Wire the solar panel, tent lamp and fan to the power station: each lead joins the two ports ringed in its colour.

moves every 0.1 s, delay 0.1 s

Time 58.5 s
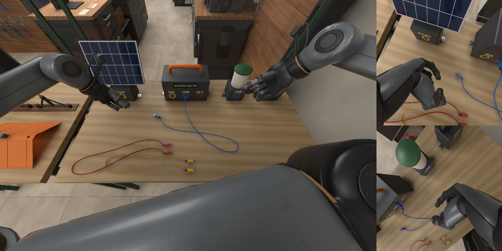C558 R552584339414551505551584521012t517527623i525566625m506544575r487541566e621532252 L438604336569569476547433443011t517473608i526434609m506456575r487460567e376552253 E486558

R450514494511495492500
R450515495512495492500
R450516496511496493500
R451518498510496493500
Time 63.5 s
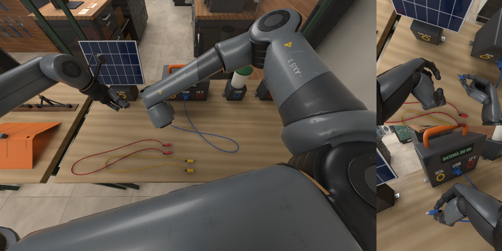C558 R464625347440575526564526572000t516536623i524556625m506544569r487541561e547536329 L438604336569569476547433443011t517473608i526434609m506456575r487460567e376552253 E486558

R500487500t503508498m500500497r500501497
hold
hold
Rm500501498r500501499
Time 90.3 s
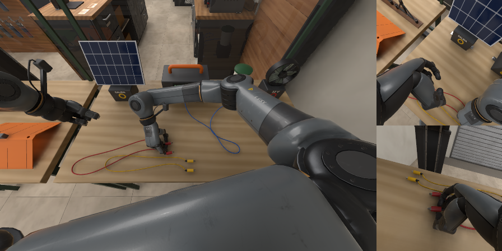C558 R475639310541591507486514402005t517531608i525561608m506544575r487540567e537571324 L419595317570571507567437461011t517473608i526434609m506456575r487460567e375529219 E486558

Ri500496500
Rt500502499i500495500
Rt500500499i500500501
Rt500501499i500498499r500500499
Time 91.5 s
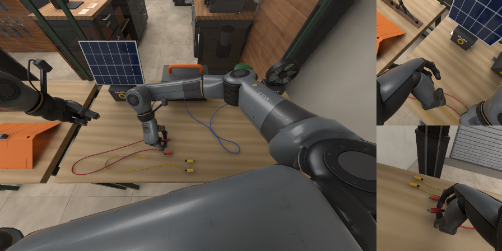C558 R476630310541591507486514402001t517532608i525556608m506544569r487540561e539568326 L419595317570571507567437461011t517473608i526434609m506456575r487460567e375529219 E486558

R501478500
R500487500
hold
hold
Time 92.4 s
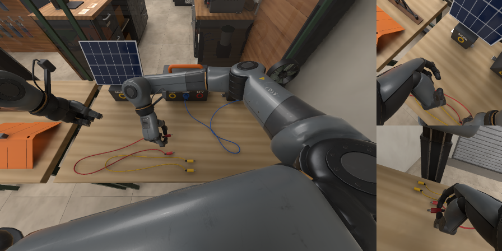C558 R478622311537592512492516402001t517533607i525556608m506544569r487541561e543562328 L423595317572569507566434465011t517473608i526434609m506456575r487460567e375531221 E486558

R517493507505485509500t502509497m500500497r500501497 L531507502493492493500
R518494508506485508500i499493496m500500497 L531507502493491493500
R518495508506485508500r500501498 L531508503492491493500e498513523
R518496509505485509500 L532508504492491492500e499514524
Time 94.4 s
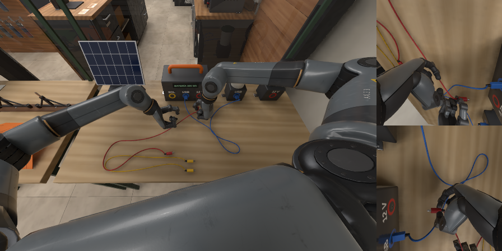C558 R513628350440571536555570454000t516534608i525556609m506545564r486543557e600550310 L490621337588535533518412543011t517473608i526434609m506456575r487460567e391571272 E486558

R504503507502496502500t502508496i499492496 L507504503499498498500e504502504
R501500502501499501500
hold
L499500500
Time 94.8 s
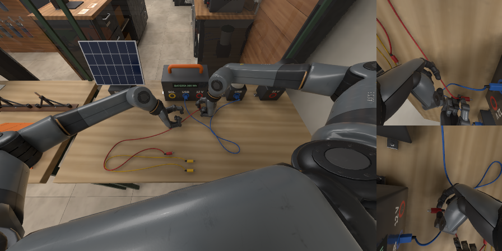C558 R515629354434568533555573460000t516534607i525556609m506545564r486543557e602551308 L494623339588533536514412546011t517473608i526434609m506456575r487460567e393573274 E486558

hold
hold
R501500513499500500500
R502499525
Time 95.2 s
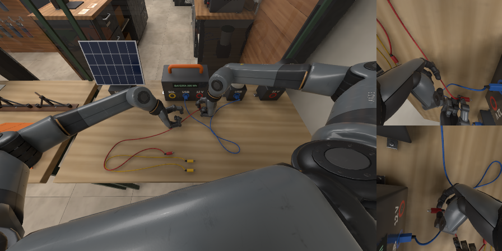C558 R515629354434568533555573460000t516534608i525555609m506545564r486543557e602551308 L494623339588533536514412546011t517473608i526434609m506456575r487460567e393573274 E486558

R501499527498501500500
R501500523
R501500516t503509496i499492495
R501499510t503508497
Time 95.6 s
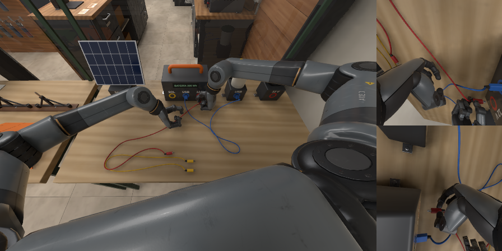C558 R516629365435568532555572458000t516534607i525555609m506545564r486543557e599553311 L494623339588533536514412546011t517473608i526434609m506456575r487460567e393573274 E486558

R500499505
hold
hold
hold
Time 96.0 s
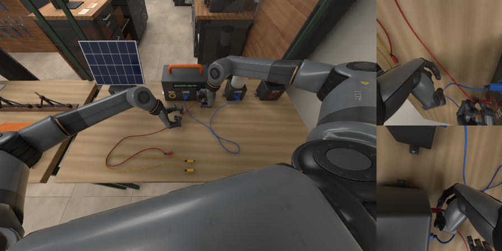C558 R516629368435568532555572458000t517533608i525555609m506545564r486543557e598553312 L494623339588533536514412546011t517473608i526434609m506456575r487460567e393573274 E486558

hold
R500500500
R500500502
R500500503
R500500504
R500500504
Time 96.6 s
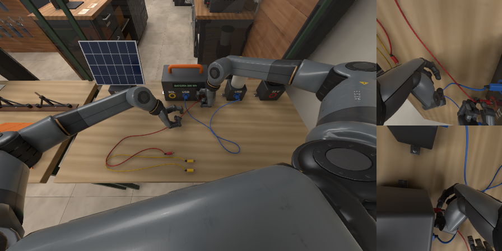C558 R516629369435568532555572458000t517533608i525555609m506545564r486543557e597554312 L494623339588533536514412546011t517473608i526434609m506456575r487460567e393573274 E486558

R500500505t503510496i499491495
R500500506t503512494i499489493
R500499507t504514493i499487492
R500499508t505515493i499486491
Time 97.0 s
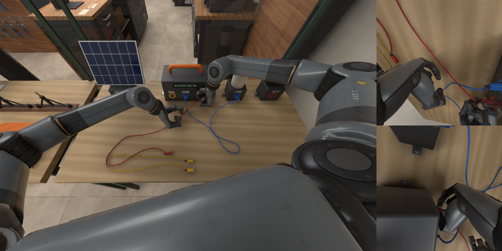C558 R515629370435568532555572458000t516534607i525556609m506545564r486543557e597554313 L494623339588533536514412546011t517473608i526434609m506456575r487460567e393573275 E486558

R499499510t506516492i499484489
R499499510t506517491i499483488
R500499510
R500500509
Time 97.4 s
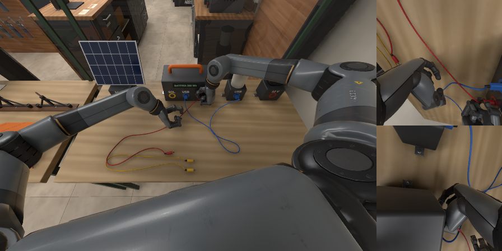C558 R515629372435569532555572458000t515535607i525556609m506545564r486543557e596554314 L494623339588533536514412546011t517473608i526434609m506456575r487460567e393573275 E486558

hold
hold
hold
R500499504
R500500502
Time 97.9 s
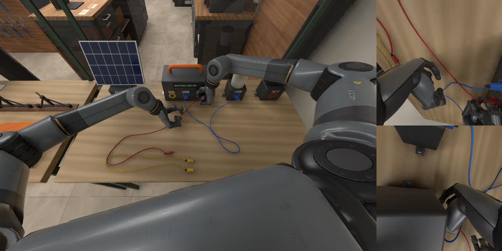C558 R515629372435569532555572458000t514536607i525556609m506545564r486543557e595555315 L494622339588533536514412546011t517473608i526434609m506456575r487460567e393573275 E486558

R500500500
R500500499
hold
Rt507513494i499486491m500501499
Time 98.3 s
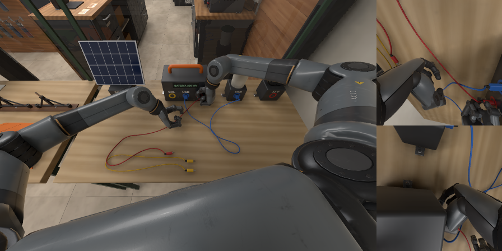C558 R515629371435568533555572458000t515535607i525556609m506545564r486543557e596554314 L494623339588533536514412546011t517473608i526434609m506456575r487460567e393573274 E486558

Rt506508497i499490494r500501499
Rt506507497i499491494
Rt504506498i499492496
Rt501503499i500497498r500499500
Rt499500500i500501500r500499501
R500501501t500499500
Rt500498500i500502500
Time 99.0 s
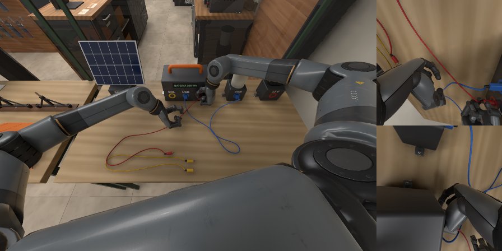C558 R515629371435568533555572458001t515534607i525557609m506546563r486543556e596554314 L494623339588533536514412546011t517473608i526434609m506456575r487460567e393573274 E486558

Ri500502500
Rt501495500i501506500m500499502r500500501
Rt502492500i501508500m500498506r500499505
Rm500498507r500498506
Rt501498500m500499507r500498507
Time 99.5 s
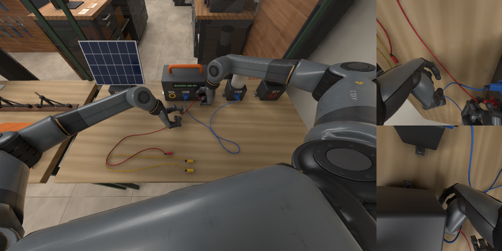C558 R515629372435568532555572458008t516529607i525562609m506544565r487542558e596554313 L494623339588533536514412546011t517473608i526434609m506456575r487460567e393573274 E486558

Rt501501500i500501500m500500506r500499505
Rr500500504
R500499499m500501503r500500502
R500499497
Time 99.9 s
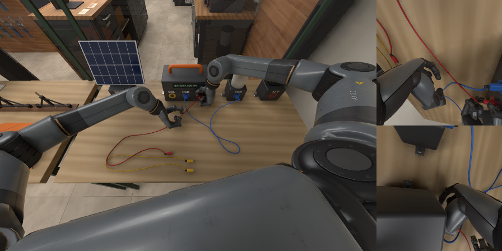C558 R515629372435568532555572458011t517527607i526566609m506543573r487540565e596554314 L494623339588533536514412546011t517473608i526434609m506456575r487460567e393573274 E486558

R500500497m500500501
R500500498
hold
hold
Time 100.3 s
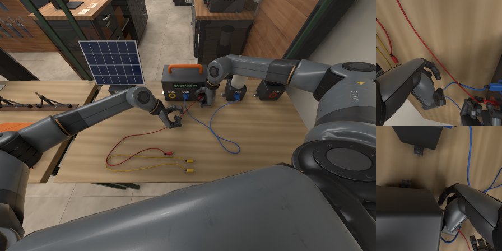C558 R515629371435568533555572458011t517527607i526566609m506544575r487540566e596554313 L494623339588533536514412546011t517473608i526434609m506456575r487460567e393573274 E486558

R503496491 L494497498501502501500
R506492482 L486494496503503503500
R508484478 L481492494504505504500
R507477477 L477491492505506505500
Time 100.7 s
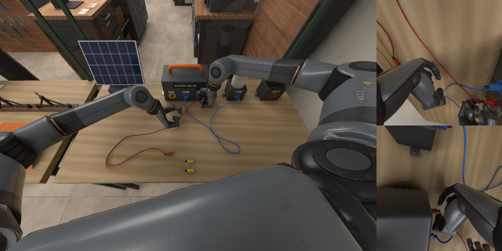C558 R517627367435568533555572458011t517527607i526566609m506544575r487540566e599552311 L491622338588534534517412544011t517473608i526434609m506456575r487460567e391571272 E486558

R503472474499503498500 L475490492506507505500
R497472469497507496500e507480493 L473489493506507506500
R488479466495510494500 L472489493505507506500
R480488466494513492500 L472489492505507506500
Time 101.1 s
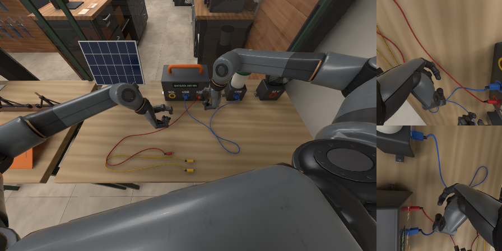C558 R518616355438570535554570454011t517527607i526566609m506544575r487540566e604545306 L480617335588538529528410534011t517473608i526434609m506456575r487460567e385566267 E486558

R476494467494515491500 L473489492506508506500
R476495468494515491500 L473490493506508506500
R477495468494515491500 L473489493506507505500
R476496469494515491500 L473489492506507505500
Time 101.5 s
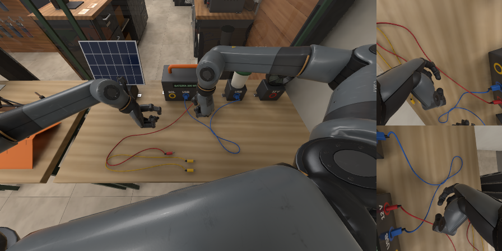C558 R510613341456580540551559438011t517527607i526566609m506544575r487540566e596545314 L468613331587544523539411522011t517473608i526434609m506456575r487460567e380559260 E486558

R476498470494515491500 L473489492506507506500
R476500472494516491500 L473489492506507506500
R477502473494516491500 L473490492505507506500
R477503474494515491500 L473489493506507506500
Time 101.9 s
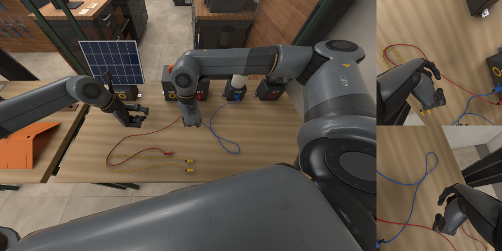C558 R500612328478588541542547422011t517527607i526566609m506544575r487540566e581548323 L456608328585550518549413509011t517473608i526434609m506456575r487460567e375553251 E486558

R477504475494515491500 L474489492506508506500
R477506476494515491500 L473489492506508506500
R477508478495515492500 L473489492506507506500
R477509479495515492500 L473489492506507506500
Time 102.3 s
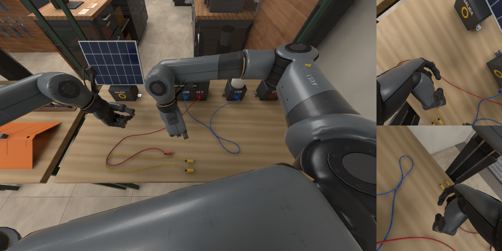C558 R490614315503594535527533409011t517527607i526566609m506544575r487540566e560553329 L442603323581557513558419494011t517473608i526434609m506456575r487460567e373544238 E486558

R477511480494515491500 L474489492506507505500
R477512481494515491500 L474489492506507505500
R477514482494515492500 L474489492505507506500
R477515484495515492500 L476490493505507506500
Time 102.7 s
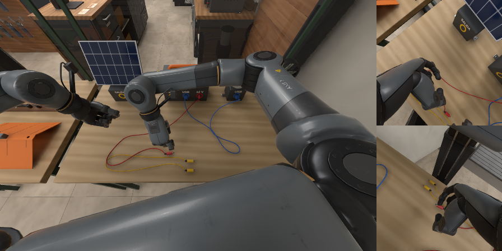C558 R481618307521594526511524404011t517527607i526566609m506544575r487540566e548557329 L432599320578562510562424481011t517473608i526434609m506456575r487460567e373538230 E486558

R478514485495514492500 L479491494505506505500
R481513486495513493500 L482493494504504504500
R485512489496511494500 L486495495503503503500
R489509492497508496500 L490495497502503502500
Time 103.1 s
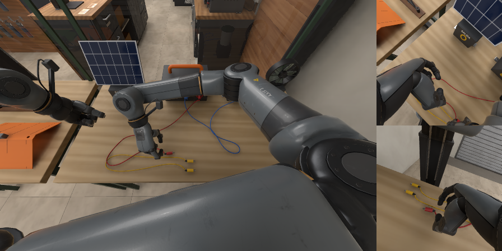C558 R471625300539592511490516402011t517527607i526566609m506544575r487540566e535565325 L421596317573567508566432470011t517473608i526434609m506456575r487460567e375531221 E486558

R494504496 L495497499501502501500
R498501499500501500500
R500500500
hold
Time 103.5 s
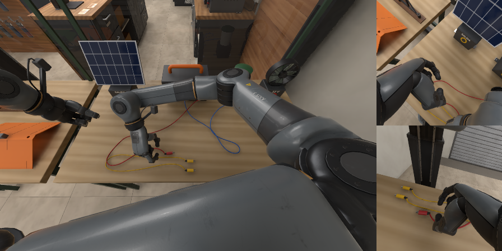C558 R469627298542591507486515402011t517527607i526566609m506544575r487540566e533566325 L419595316573568507567433467011t517473608i526434609m506456575r487460567e375530220 E486558

R502501500
R511508501500501500500
R520515502500502500500
R521518502500503500500
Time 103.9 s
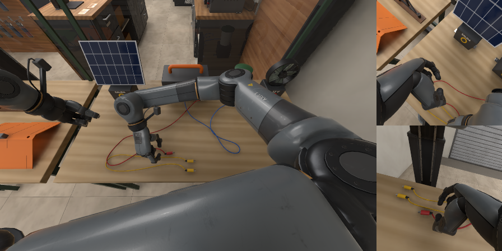C558 R472629298542591507485515402011t517527607i526566609m506544575r487540566e535567325 L419595317573568507566433467011t517473608i526434609m506456575r487460567e375530220 E486558

R517518502
R510515501
R503512500
R500510500
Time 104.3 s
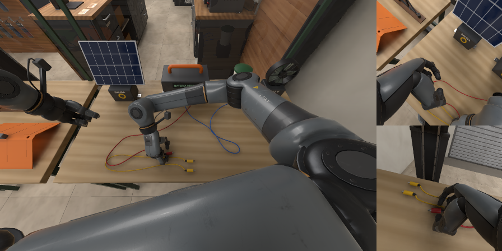C558 R478636299542591506483515403011t517527607i526566609m506544575r487540566e541570325 L419595316573568507567433468011t517473608i526434609m506456575r487460567e375530220 E486558

R500508500
hold
hold
Ri500501502r500500501
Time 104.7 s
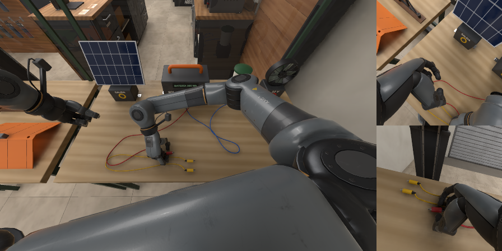C558 R478638299542591506483514403011t517527607i526565607m506544575r487540566e541571325 L419595317573568508567433467011t517473608i526434609m506456575r487460567e375530220 E486558

hold
Rt500502500i500499502
R501502502t500505500i500497501
R501501503i500497501
Ri500501501
Rt500502500
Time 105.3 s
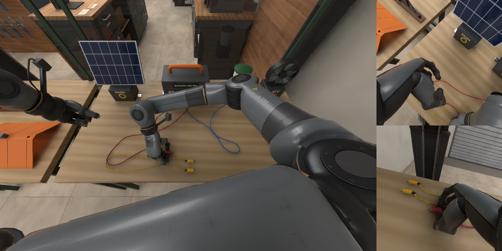C558 R478638299542591506483514403006t517531607i525563608m506544575r487540567e542571325 L419595317573568508566433467011t517473608i526434609m506456575r487460567e375530220 E486558

R501501502
R501501501500500500500t500497500i500500501 L500500500
Rt501500499i500497500m500500498r500500498
Rt500503500i500496501m500500501r500500499
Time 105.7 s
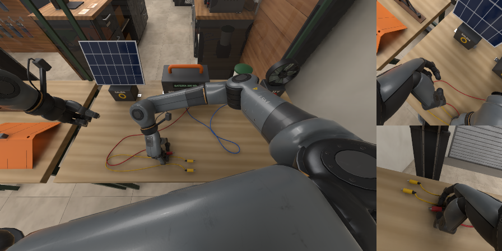C558 R478638299542591506483514403005t517532607i526564608m506544575r487540567e542571325 L419595316573568508567433467011t517473608i526434609m506456575r487460567e375530220 E486558

Rm500500501
Ri500496501m500500501r500500501
R501498502t500502500i500496500
R501494502t500502500i500496500
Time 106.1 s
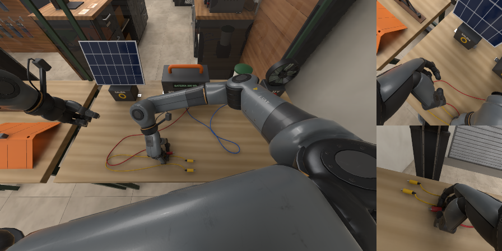C558 R479638299542591506483514403001t517535607i525560608m506544575r487540566e542571325 L419595316573568508567433467011t517473608i526434609m506456575r487460567e375530220 E486558

R500489501i500498500
R500484500t500500499
R500478499t501502498i500497498m500500497r500500497
R500474499
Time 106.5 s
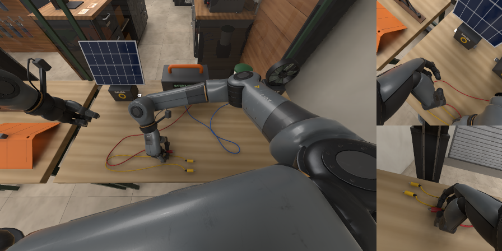C558 R479634299542591506483514403000t517535608i525559609m506544575r487540567e542569326 L419595316573568507567433468011t517473608i526434609m506456575r487460567e375530220 E486558

R500474500t501504499i500496498m500500497r500500497
R501478500m500500497r500500497
R501487500m500500497r500500497
Rm500500497r500500497
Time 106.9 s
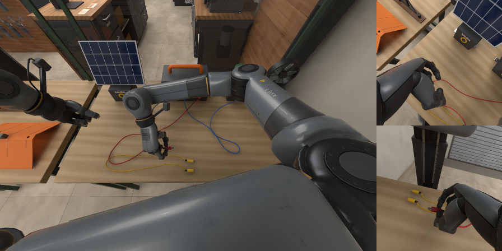C558 R479623299542591506483514403000t518535608i525558609m506544571r487540563e544564327 L419595316573568507566433468011t517473608i526434609m506456575r487460567e375530220 E486558

Rt500503498m500500497r500500497
hold
R500500501t500505497i499494497m500500497r500501498
R500497505t501510495i499490494
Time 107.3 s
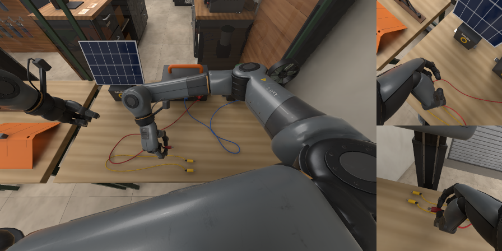C558 R479622299542591506483514403000t517535608i525558609m506544568r487541560e544564327 L419595316573568507567433468011t517473608i526434609m506456575r487460567e375530220 E486558

R500493509t503516492i499485491r500501499
R500491511t503517491i499484490m500501499r500501499
R500492511m500501498
R500495507t503517491r500501499
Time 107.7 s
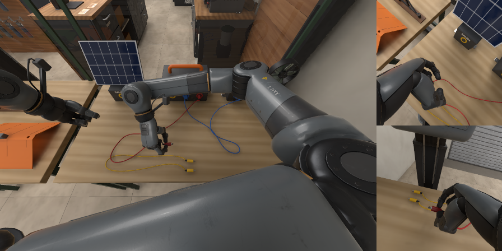C558 R479620302542591506483514403000t517535607i525558609m506544566r487542558e544562328 L419595316573568507567433468011t517473608i526434609m506456575r487460567e375530220 E486558

Rr500501499
hold
hold
R501508503499496501500
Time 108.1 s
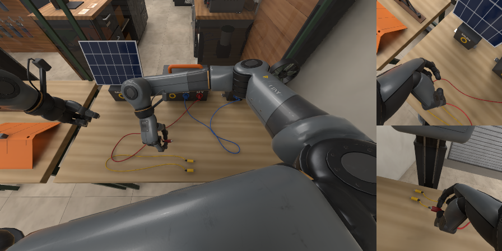C558 R479618304542591506483514403000t517535608i525558609m506545564r486543557e544561328 L419595316573568507567433468011t517473608i526434609m506456575r487460567e375530220 E486558

R501516507497491502500
R500521508496488502500
R500522509496487502500
R500522509497488502500
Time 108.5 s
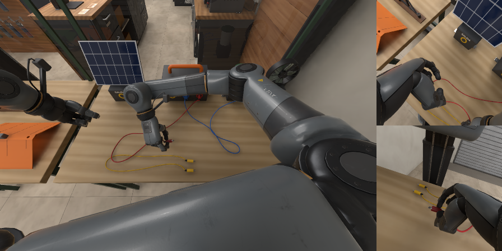C558 R479625307538592507496509401000t517535608i525558609m506545564r486543557e542564327 L419595316573568507567433468011t517473608i526434609m506456575r487460567e375530220 E486558

R501521507497489502500
R500520504498493502500
R500518502
R500514500500499500500
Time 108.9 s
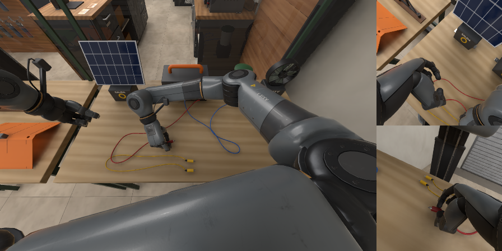C558 R479635310535593508509505400000t517535608i525558609m506545564r486543557e538568325 L419595316573568507567433468011t517473608i526434609m506456575r487460567e375530220 E486558

R500509500
R500504500
hold
hold
